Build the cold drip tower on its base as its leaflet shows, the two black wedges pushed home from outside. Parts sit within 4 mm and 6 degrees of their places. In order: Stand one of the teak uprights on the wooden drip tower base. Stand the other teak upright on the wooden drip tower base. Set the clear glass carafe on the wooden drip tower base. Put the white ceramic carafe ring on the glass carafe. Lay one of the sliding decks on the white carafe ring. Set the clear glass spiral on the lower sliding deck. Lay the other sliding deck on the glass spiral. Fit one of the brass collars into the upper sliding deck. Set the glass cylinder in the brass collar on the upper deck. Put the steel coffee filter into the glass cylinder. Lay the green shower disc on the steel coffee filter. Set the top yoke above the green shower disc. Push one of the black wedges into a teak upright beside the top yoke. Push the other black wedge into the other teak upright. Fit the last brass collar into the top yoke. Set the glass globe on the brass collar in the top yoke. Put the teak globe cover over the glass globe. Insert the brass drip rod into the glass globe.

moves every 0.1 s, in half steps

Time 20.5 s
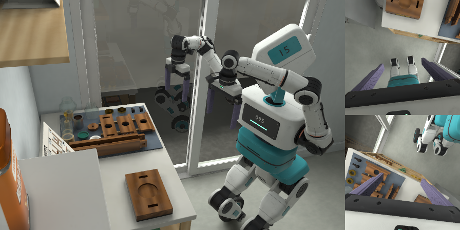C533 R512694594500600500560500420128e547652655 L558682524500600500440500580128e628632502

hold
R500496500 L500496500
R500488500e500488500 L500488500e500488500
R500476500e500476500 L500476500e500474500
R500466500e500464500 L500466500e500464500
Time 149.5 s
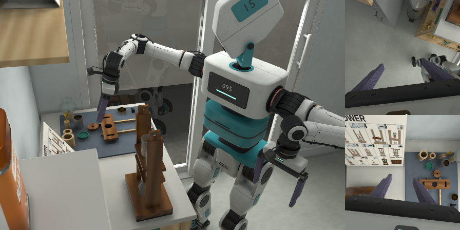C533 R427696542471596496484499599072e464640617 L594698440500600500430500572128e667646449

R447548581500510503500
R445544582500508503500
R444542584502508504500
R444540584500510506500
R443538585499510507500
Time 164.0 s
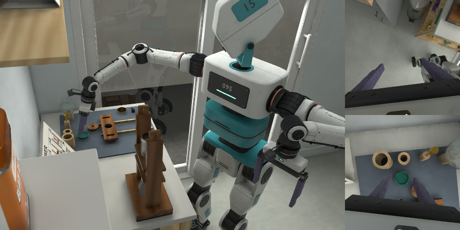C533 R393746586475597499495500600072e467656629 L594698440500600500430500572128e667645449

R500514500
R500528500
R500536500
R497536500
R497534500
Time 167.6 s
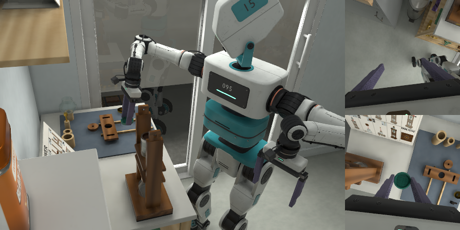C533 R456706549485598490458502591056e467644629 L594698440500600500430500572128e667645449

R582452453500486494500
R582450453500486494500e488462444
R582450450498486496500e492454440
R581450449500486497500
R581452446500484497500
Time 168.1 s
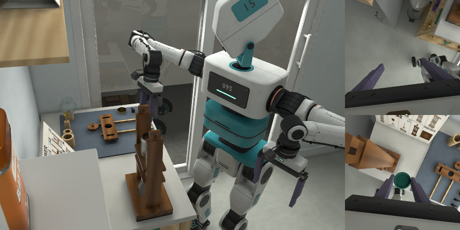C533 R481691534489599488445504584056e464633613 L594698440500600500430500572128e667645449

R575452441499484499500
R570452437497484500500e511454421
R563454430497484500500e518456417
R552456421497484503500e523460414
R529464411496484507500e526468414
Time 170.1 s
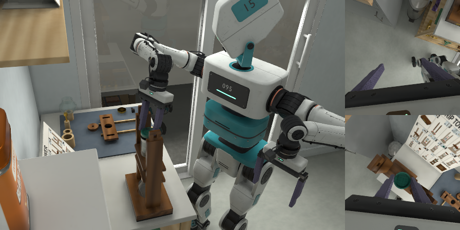C533 R484677488484597482426500567056e472623571 L594698440500600500430500572128e667645449

R500512500
R500512500
R500508500
hold
hold
R500502500500500500517
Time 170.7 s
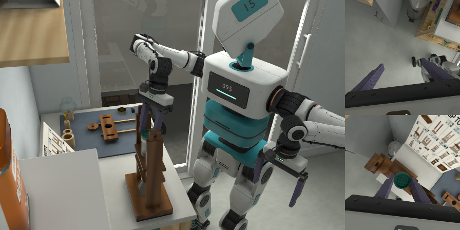C533 R484679488484597482426500567056e472624571 L594698440500600500430500572128e667645449

hold
hold
hold
hold
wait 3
R501478501500500500509
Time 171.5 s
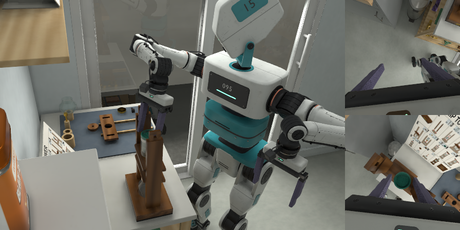C533 R484680488484597482426500567073e472624571 L594698440500600500430500572128e667645449

R504452504
R510432504
R513422506499502499500e521462500
R512416513500504497500e520460507
R504416525498508496500e515464516
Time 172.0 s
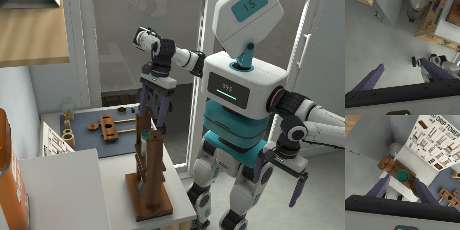C533 R487661490485597482427501568082e476616572 L594698440500600500430500572128e667645449

R488426543497516495500
R472442561494524492500
R457466575491530489500
R447486581491532489500e472514588
R444504581492534488500e475520588
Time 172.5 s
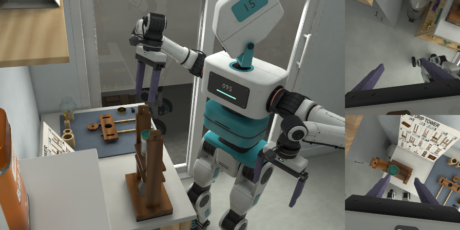C533 R478648507488597478445512582082e472614589 L594698440500600500430500572128e667645449

R445514580494534489500e478528585
R445524577497534489500e483534579
R445534574497536489500e487536574
R446542570498536490500e491538570
R446548567500536492500
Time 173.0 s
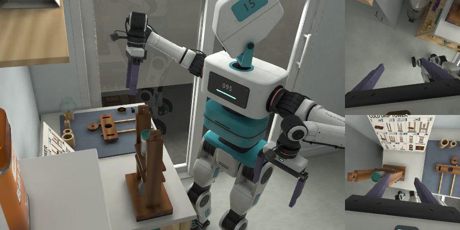C533 R463656528490597477477521595082e468624611 L594698440500600500430500572128e667645449

R447558563502536491500
R451564558502536491500
R454570555504536493500
R455576554507536493500
R456580549507536493500
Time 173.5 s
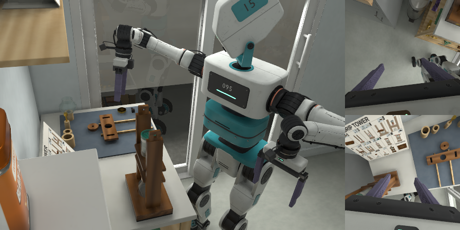C533 R450674544491598482512519597082e467636625 L594698440500600500430500572128e667645449

R459584546507536493500e506528529
R460584548507534493500
R462582549505534494500
R463584553505536494500
R465582557507536495500
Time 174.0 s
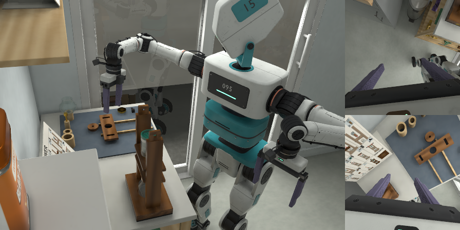C533 R439697558494599490546511588082e469644633 L594698440500600500430500572128e667646449

R468578560507536495500
R471576563505536494500
R473574567504536496500
R474572568504536496500
R477570571504538496500
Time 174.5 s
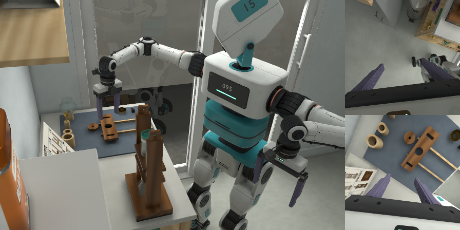C533 R431719576497600497574504568082e473651641 L594698440500600500430500572128e667646449

R480568573503538497500
R482566578503536497500
R482566580503536497500
R486566573501532499500
R488564562501528499500
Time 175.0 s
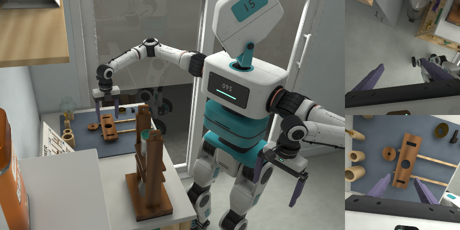C533 R426735595500600500591500541082e479655648 L594698440500600500430500572128e667646449

R492554539500518500500
R497542519
R500524506501502501500
hold
hold
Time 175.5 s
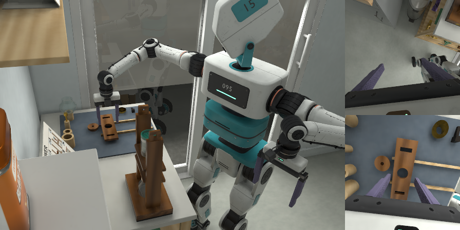C533 R425747602500600500595500530082e479656649 L594698440500600500430500572128e667645449

hold
R499512499
R499528499
R499536499
R497534500
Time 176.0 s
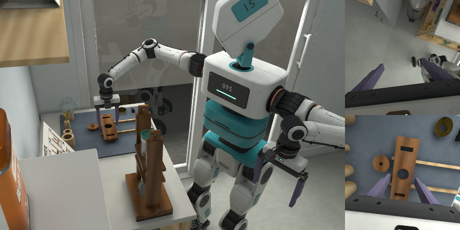C533 R425752602500600500595500531082e478656647 L594698440500600500430500572128e667645449

R497530500
R500526500
R501514501
hold
hold
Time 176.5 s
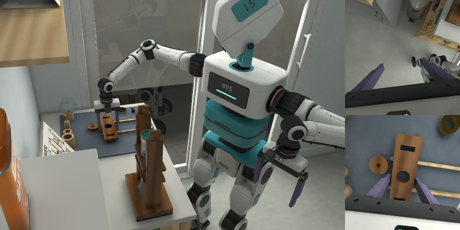C533 R424757602500600500595500531082e476657645 L594698440500600500430500572128e667645449

hold
R500500500500500500460
R500500500500500500460
R500500500500500500460
hold
R500500500500500500490
R500500500500500500490
R500496500500500500490
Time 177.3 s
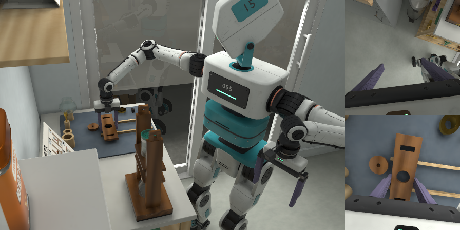C533 R424757602500600500595500531072e476657645 L594698440500600500430500572128e667645449

R501478499
R501454496
R513432482500498500500
R525420466
R540424450500496500500
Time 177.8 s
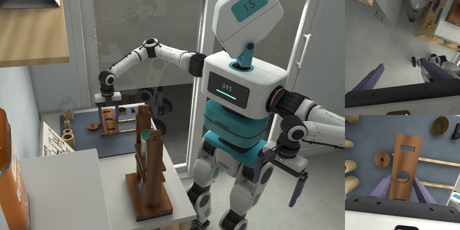C533 R426746599500600500595500531072e479656649 L594698440500600500430500572128e667645449

R550432438499496499500
R559436434499496499500
R561436434500494500500
R563436436500494500500
R566436438501494499500
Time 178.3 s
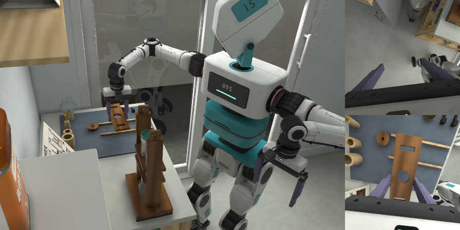C533 R441727582498600500594502535072e478654648 L594698440500600500430500572128e667645449

R569436441501494499500
R571438445503492497500
R572438446504492498500e474478460
R575438449504492498500e472470453
R575438452504492498500e472470448
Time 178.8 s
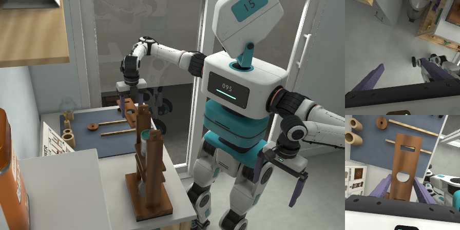C533 R462708566498600503591501542072e472649638 L594698440500600500430500572128e667645449

R578440454504492498500e473466441
R580440456507492498500e474456434
R578440454507492498500
R577440450504492498500
R573438445503494497500
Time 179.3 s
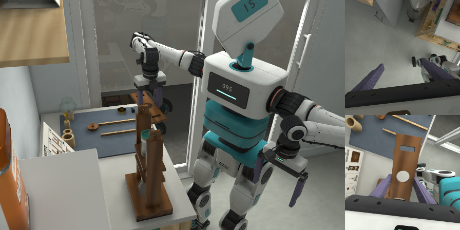C533 R482693555498600507588498548072e465638619 L594698440500600500430500572128e667646449

R566438438503498497500
R560440430
R552440423499502499500e513444410
R544440418499506499500
R535442413496508499500
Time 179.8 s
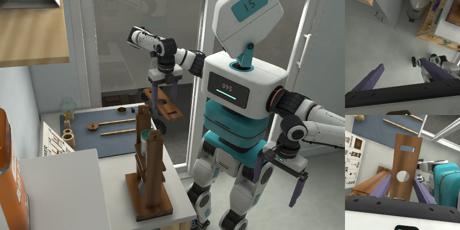C533 R499674534499600509588497547072e467623593 L594698440500600500430500572128e667645449

R527446409493510499500e536450427
R520448405492512500500e543444437
R511448403492514500500e544458435
R500454404492514500500e539476435
R486464407492512500500e535486440
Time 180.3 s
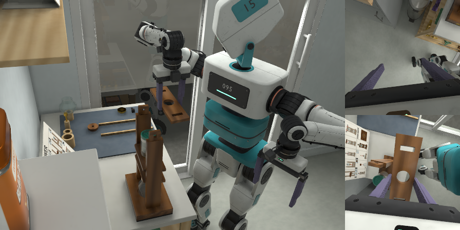C533 R504660508500600504593499537072e478612573 L594698440500600500430500572128e667646449

R470476417492510500500e528494447
R453488429494508500500e522504455
R443498444
R441506455
R447510469
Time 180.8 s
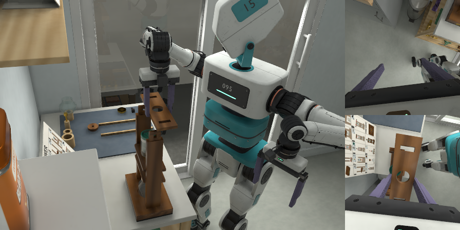C533 R492657490501600501595499532072e484613560 L594698440500600500430500572128e667645449

R458508478497502503500
R474506490
hold
R497500500
hold
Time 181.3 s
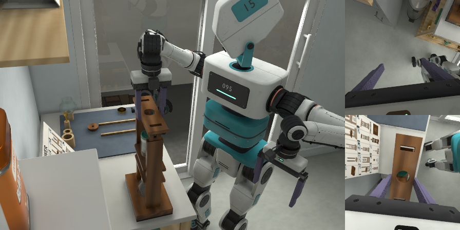C533 R487658487500600500595501531072e484615558 L594698440500600500430500572128e667645449

hold
R497504497
R496510496
R497518497
R500522500
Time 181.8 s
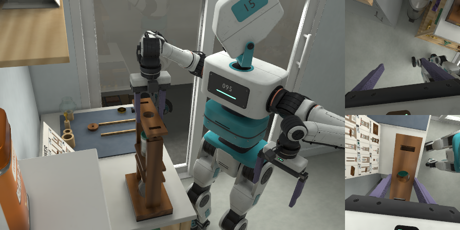C533 R486661486499600500595501531072e484616558 L594698440500600500430500572128e667645449

R501516501
R500506500500498500500
hold
R500498500
R500500500
R500508500
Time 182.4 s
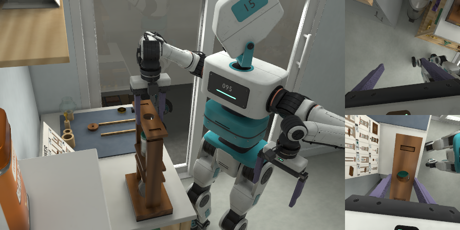C533 R486662486500600500595500531072e483617558 L594698440500600500430500572128e667645449

R500518500e496502504
R500524500e495504506
R500524500e492508506
R500522500
R500520500
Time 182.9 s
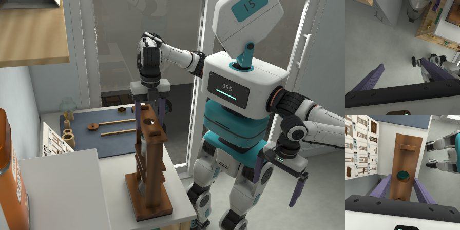C533 R486668486499600500595501531072e481618559 L594698440500600500430500572128e667645449

R500512500
hold
hold
R500502500500500500510
hold
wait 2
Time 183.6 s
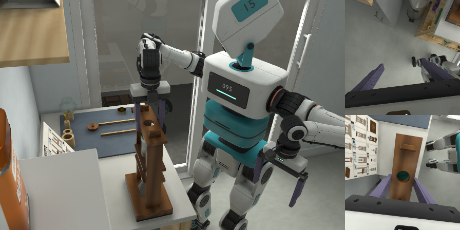C533 R486670486500600500595500531081e480619559 L594698440500600500430500572128e667646449

hold
hold
R499492499
R499480499
R500470500
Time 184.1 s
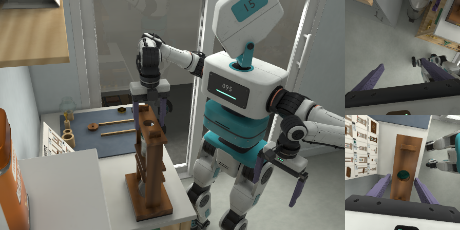C533 R486667486500600500595500531082e481618559 L594698440500600500430500572128e667646449

R501464501
R501472501
R500488500
hold
R500500500
hold
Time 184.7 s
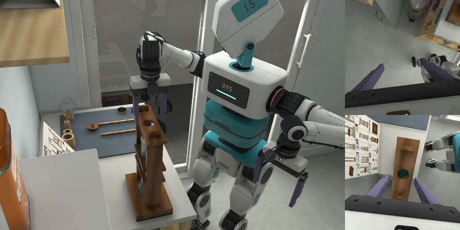C533 R486662486500600500595500531082e483617558 L594698440500600500430500572128e667645449

R498492509499500499460
R494480524499500499460
R486470546496500496460e477486552
R478464566490500491500e462490581
R472468582486500485461e452504605
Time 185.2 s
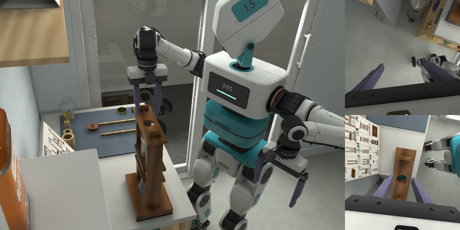C533 R483656496503600495595499531052e477614570 L594698439500600500430500572128e667646449

R467478588483500483500
R467490591481500483500
R467506594481500486500
R468524592485500490500
R472542588487500494500e487556617
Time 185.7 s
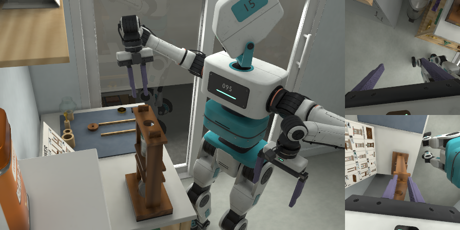C533 R474656521516596478594492532034e466625603 L594698440500600500430500572128e667646449

R476556581487500496500e498556611
R482566575490500499500e507558603
R483574570492500500500
R484576569493500502500
R484576569493500502500
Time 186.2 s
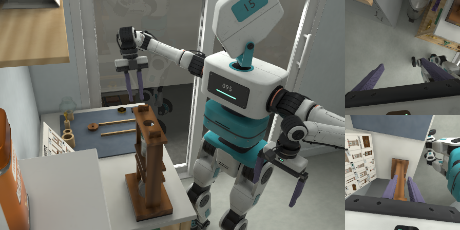C533 R469674542516593467594495532034e469641632 L594698440500600500430500572128e667646449

R487576572493500502500
R487574574495500503500
R489572576496500504500
R489568579497500503500
R489566581499500501500
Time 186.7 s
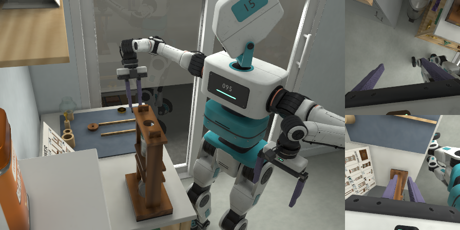C533 R466694562513591462595500533034e484655654 L594698440500600500430500572128e667645449

R491566583499500501500e571540555
R492564584e574536552
R494560585500502503500e575530543
R494558588
R495556590503500503500
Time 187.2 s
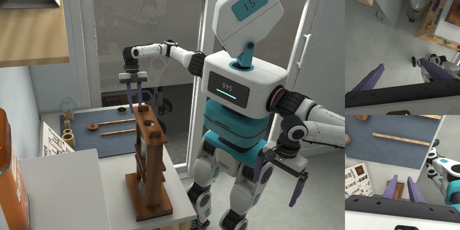C533 R464712586512591460595502532034e505664667 L594698440500600500430500572128e667645449

R497556594
R497550594504500501500
R497548596506502503500
R498546598507502504500e552512511
R500544599509500502500e546510509
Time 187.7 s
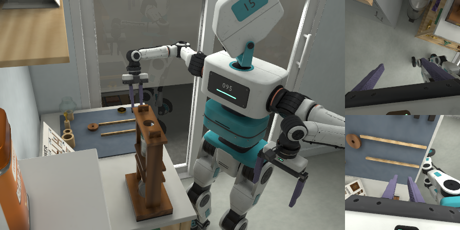C533 R463726612509593464595503531034e522667673 L594698440500600500430500572128e667645449

R503542599507500501500e540504506
R503540602510500501500e536500505
R503538602510500501500
R503536602510502501500
R504540598510502501500
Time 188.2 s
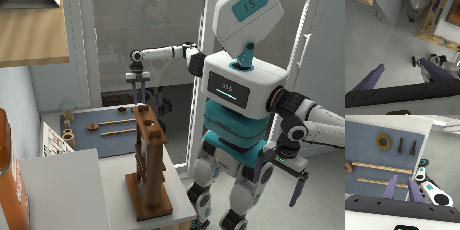C533 R464737640509595470595501531034e531667674 L594698440500600500430500572128e667645449

R502544588510500501500
R502544564507500501500
R502542534e501512499
R499532513e500516497
hold
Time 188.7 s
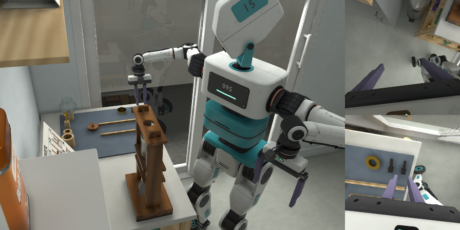C533 R465747654509596475595500531034e533669674 L594698440500600500430500572128e667646449

hold
hold
hold
R501514499501500501500
R504528498
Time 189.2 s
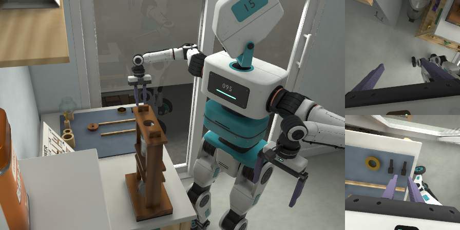C533 R464749655508597475595500531034e533669674 L594698440500600500430500572128e667645449

R504534496
R503534497
R500530497501502501500
R500524497
R501514499500500500500
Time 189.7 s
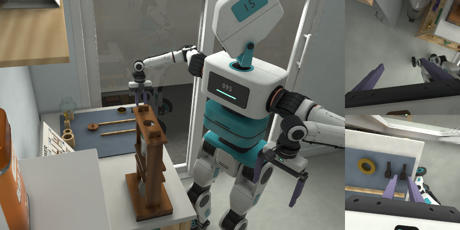C533 R465758654507597476595500530034e532672673 L594698440500600500430500572128e667645449

hold
hold
hold
R500500500500500500466
hold
hold
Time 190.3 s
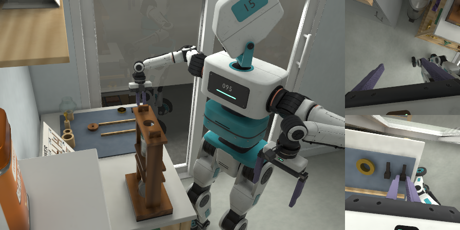C533 R465758654507597476595500531018e532672673 L594698440500600500430500572128e667645449

hold
hold
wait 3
R501476499
R500452494
R500436479e504484504
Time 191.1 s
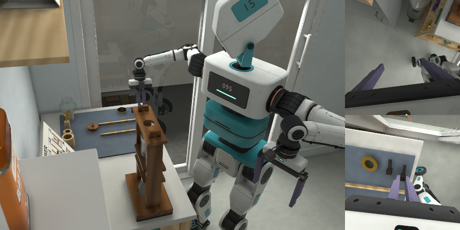C533 R465751653507597476595501531017e533670674 L594698440500600500430500572128e667645449

R500428457500498497500e500486503
R502432432500498494500
R501440415
R502446408498498496500
R502446408498496496500
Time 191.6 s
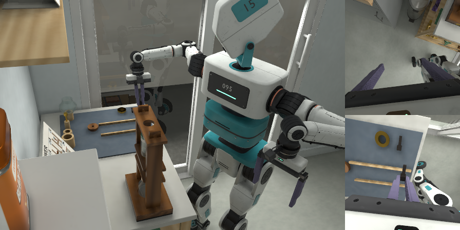C533 R465736634510597477595498532017e530665674 L594698440500600500430500572128e667645449

R500446406498498496500e453498493
R500446406497498495500
R502444408497498495500
R505444408498498496500
R507444408500498497500
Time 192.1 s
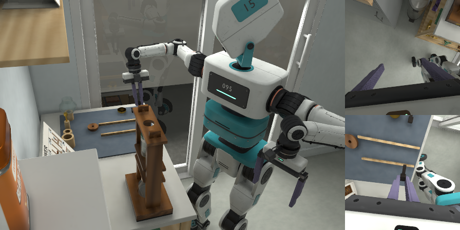C533 R466719606514596476594494534017e515663671 L594698440500600500430500572128e667645449

R509446409e433492475
R513446410498500496500e433490473
R516444410e430486464
R522444410e430484461
R523444411500502500500
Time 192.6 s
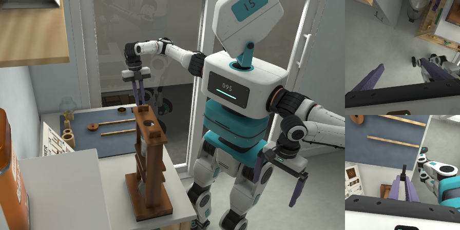C533 R470703581516596477594493534017e495659663 L594698440500600500430500572128e667645449

R528446412
R530444412497504500500
R535446416497504500500
R539446417499504501500
R539446417500504500500
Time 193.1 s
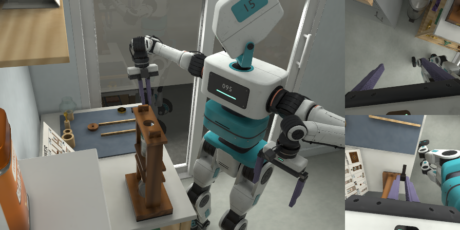C533 R479689560514596476595494531017e477651646 L594698440500600500430500572128e667646449

R542446417500504500500e450452418
R539444417499504501500e460444413
R541444418500506503500
R541446418
R542446417499504501500
